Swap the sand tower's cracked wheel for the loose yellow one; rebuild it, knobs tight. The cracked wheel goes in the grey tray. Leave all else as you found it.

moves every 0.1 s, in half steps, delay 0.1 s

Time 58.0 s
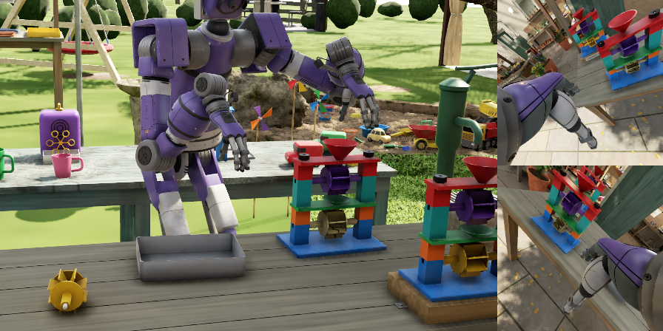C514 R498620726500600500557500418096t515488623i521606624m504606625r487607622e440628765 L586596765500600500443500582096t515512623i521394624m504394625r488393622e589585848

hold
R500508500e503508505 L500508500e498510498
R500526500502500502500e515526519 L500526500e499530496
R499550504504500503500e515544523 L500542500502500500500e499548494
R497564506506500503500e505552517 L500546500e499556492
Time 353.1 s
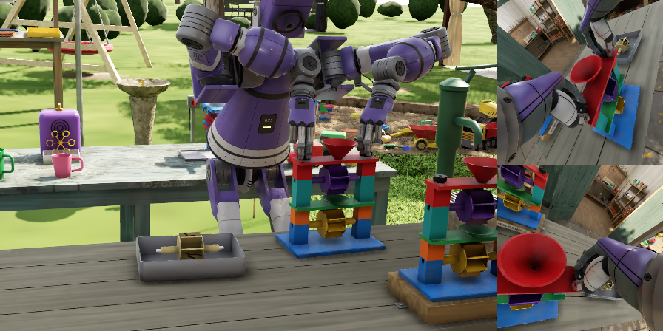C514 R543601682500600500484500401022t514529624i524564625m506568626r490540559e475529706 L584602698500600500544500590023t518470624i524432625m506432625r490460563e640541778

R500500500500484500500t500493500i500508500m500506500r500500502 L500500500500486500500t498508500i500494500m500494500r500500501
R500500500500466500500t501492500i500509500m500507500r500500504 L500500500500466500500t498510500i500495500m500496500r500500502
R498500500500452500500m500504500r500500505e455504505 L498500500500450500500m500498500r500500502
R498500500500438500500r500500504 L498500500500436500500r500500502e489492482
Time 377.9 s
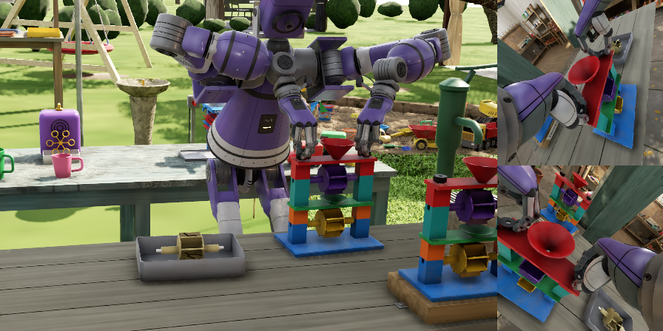C514 R541602683501600500541500409018t515529624i523561625m507564626r490543556e457534708 L583602698500600500547500588018t516471624i524438625m507436625r490457556e640541777

R498500500500518502500
R498500500500516502500
R500500500500496500500 L500500500
Rt509521493m499487494
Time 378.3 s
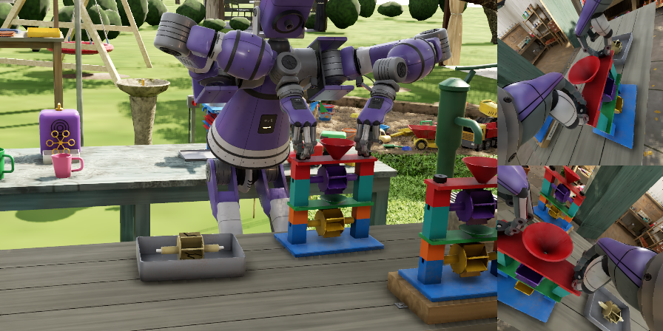C514 R541602683500600499535499406018t515529624i523560625m507564626r490543556e459534707 L583602698500600500547500588018t516471624i524438625m507436625r490457556e640541777

hold
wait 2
Rt504514496i499495498m499492497 Lt500487497i499507498m499508498
R500500500502500500500t501503499i500499499m500498499 Lt500497499i500502499m500502499
Rt500499500i500501500m500501500 L500500500500498500500t500501500i500499500m500499500
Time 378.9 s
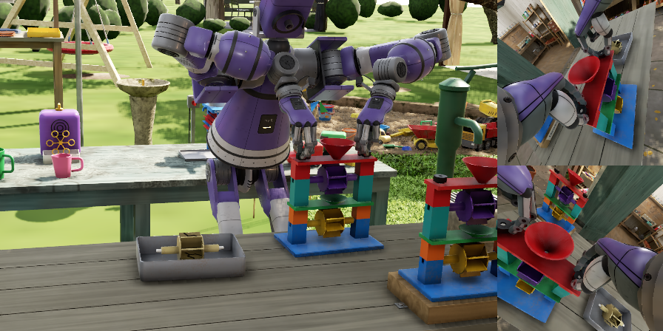C514 R541602683500600500538500408018t516529624i523561625m506564625r490543556e458535707 L583602698500600500547500588019t516471624i524438625m506436626r490457556e640541777

R500500500500500500500t500498500i500501500m500501500 Lt500501500i500498500m500499500
Rt500498500i500502500m500502500 Lt500501500i500498500m500498500
Rt500498500i500503500m500502500 Lt500502500i500498500m500498500
Rt500494500i500508500m500506500r500499502 Lt500507500i500492500m500493500r500501502
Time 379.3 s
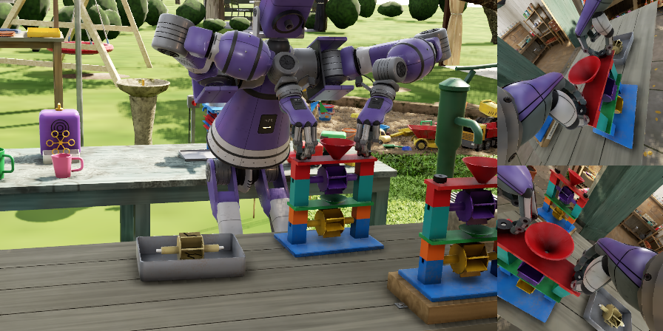C514 R541602683500600500538500408023t516527624i524563625m506566626r490543556e458535707 L583602698500600500546500589023t516473624i524436626m506434626r490457556e640541777

Rt499491500i500512501m500509500r500499505 Lt500510500i499489500m500490500r500501505
Rr500498506 Lt500507500r500502506
Rr500499506 Lr500502506
Rt500499500r500499505 Lr500501505
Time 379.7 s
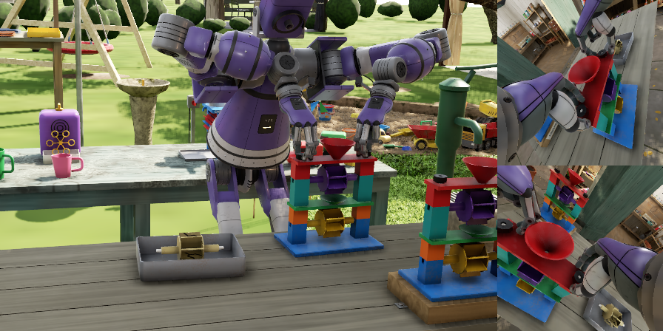C514 R541602683500600500538500408041t515518624i524575626m506575626r490541562e458535707 L583602698500600500547500589042t515482624i523425626m506424626r490459561e640541777

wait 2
Lr500500501
hold
R500498500 L500498500
R500488500 L500488500
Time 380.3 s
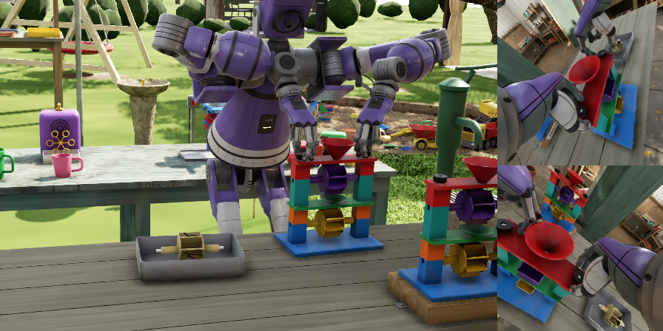C514 R541602683500600500538500408042t515518624i524575626m506576626r490540566e458535707 L583602698500600500547500589043t515482624i523424626m506424626r490460566e640541777

R500474500t500499500i500502500m500501500 L500476500t500502500i500498500m500498500
R498450502t500493500i500507500m500507500 L500460502500496500500t500507500i500492500m500493500
R495430505t500488500i500512500m500512500 L500448502500492500500t500513500i500487500m500488500
R487414518500504500500t500488500i500511500m500512500e480488513 L499444504500482500500m500490499
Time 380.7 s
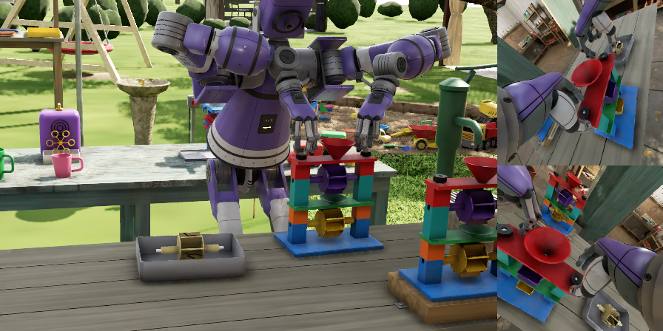C514 R541594683500600500538500408051t515514624i524580626m506580626r490540566e456531709 L583596698500600500545500589052t515487624i523419626m506419626r490460566e640538778

R475414532500506502500e472500512 L501452508500472500500e501486508
R465428541500506502500e470506510 L500460512500466500500e501494508
R465444541500504500500e470504511 L500466516500464500500m500499500e501498506
R472466536502504500500e477508506 L499468518500464500500e500496502
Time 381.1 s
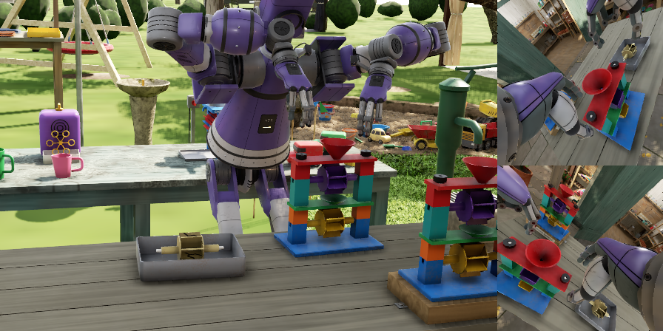C514 R536578690500600499535499406070t515504624i524589626m507590626r490540566e450532712 L583586700500600500526500596069t515495624i523411626m506411625r490460566e640536780

R478478527e486510502 L499470520500462500500e498496500
R485488516e492508501 L501474522500464500500e496490499
R490492511 L500476524500464500500e494488499
L500476526500464500500e494490497
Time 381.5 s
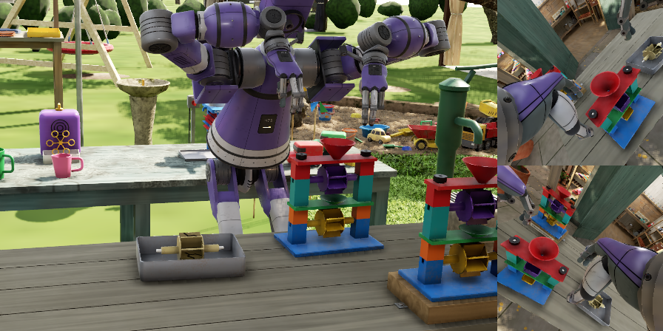C514 R532574695500600500534500406070t515504624i524589626m507590626r490540566e448533712 L583580704500600499500501600070t515496624i523411626m506411625r490460566e639535781

L500478528502464500500e495498491
R500500500 L500480528502468500500e496502489
L500484524500474500500e495496493
L501486522500482500500e496496497
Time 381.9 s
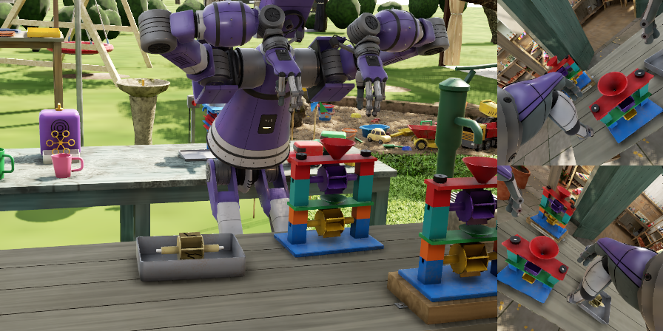C514 R531573695500600500534500406070t515504624i524589626m507590626r490540566e447533712 L583576710500600500476500597070t515496624i523411626m506411625r490460566e639534779

L499488518500486500500e497498495
L500494514e499504496
L499494508502494498500e499504492
L501498506
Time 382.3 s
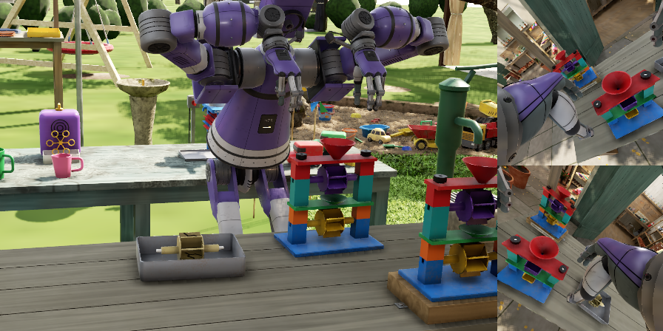C514 R531573695500600500534500406070t515504624i524589626m507590626r490540566e447533712 L583574713500600499468500595070t515496624i523411626m506411625r490460566e638534778

hold
hold
hold
hold
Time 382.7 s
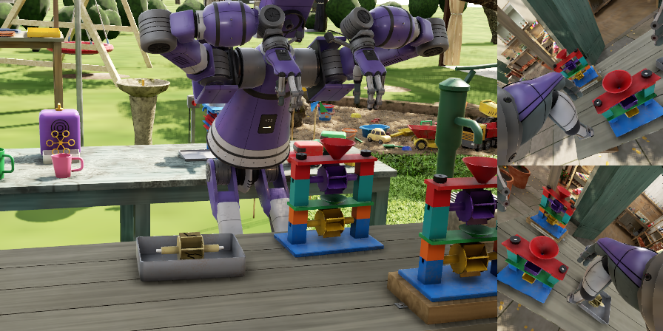C514 R531573695500600500534500406070t515504624i524589626m507590626r490540566e447533712 L583573714500600500467500594070t515496624i523411626m506411625r490460566e638535778

hold
hold
hold
hold
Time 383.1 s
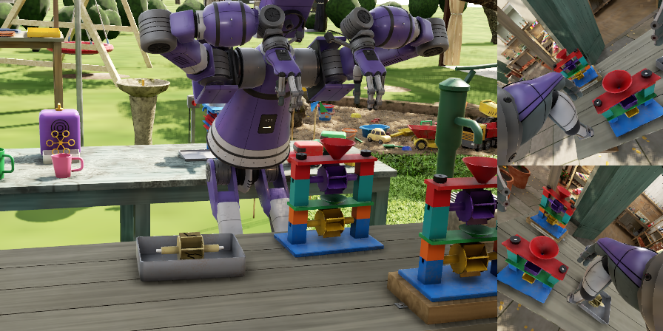C514 R531573695500600500534500406070t515504624i524589626m507590626r490540566e447533712 L583573714500600500467500594070t515496624i523411626m506411625r490460566e638535778

hold
hold
hold
hold
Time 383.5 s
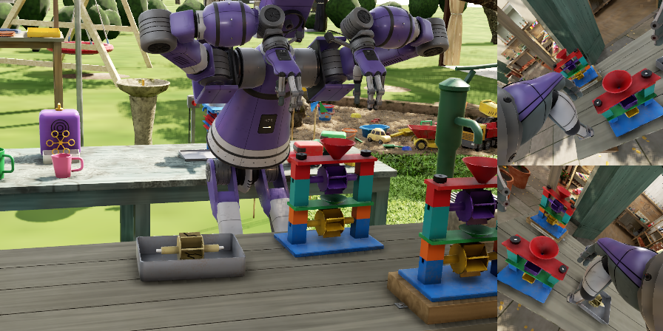C514 R531573695500600500534500406070t515504624i524589626m507590626r490540566e447533712 L583573714500600500467500594070t515496624i523411626m506411625r490460566e638535778

done
